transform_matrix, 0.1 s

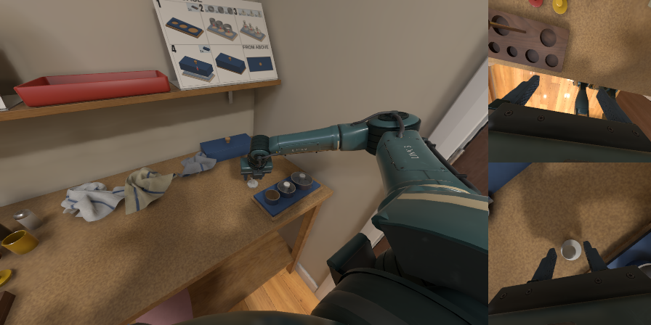R 517 -343 86, 39 -17 -91, -43 -90 -1, 52. L 388 319 258, 0 0 -100, 0 -100 0, 110. Base. Head -32 36. Camera 104 -46 520, 69 -43 -58, -52 -85 0
right matrix: 0.816 -0.430 0.385 0.517 -0.394 -0.903 -0.173 -0.343 0.422 -0.010 -0.906 0.086; gripper: 0.052
left matrix: 1.000 0.000 0.000 0.388 0.000 -1.000 0.000 0.319 0.000 0.000 -1.000 0.258; gripper: 0.110
base: 0.000 0.000 0.000
head: -0.551 0.620

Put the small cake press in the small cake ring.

right matrix: 0.816 -0.431 0.385 0.517 -0.394 -0.902 -0.173 -0.344 0.422 -0.011 -0.906 0.086; gripper: 0.049
head: -0.549 0.621
